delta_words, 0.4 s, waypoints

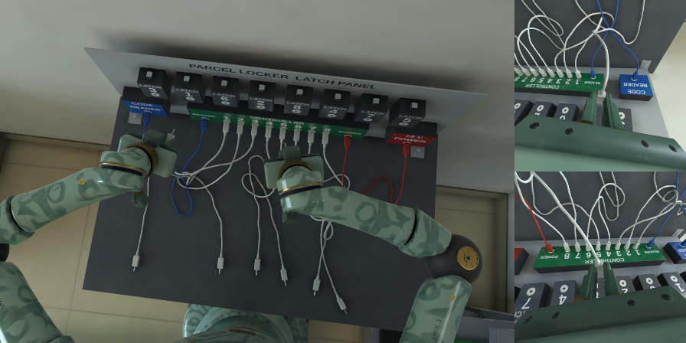R 63 954 236, -5 85 52, -99 1 -12, 13. L -199 952 265, 19 85 49, -93 -1 37, 13. Base. Camera 1203, 0 98 21, 100 0 0

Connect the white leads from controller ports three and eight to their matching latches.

R right 8 down 3 away 50 cw 14 close 13 L left 34 down 4 away 56 ccw 15 close 13 B501500500
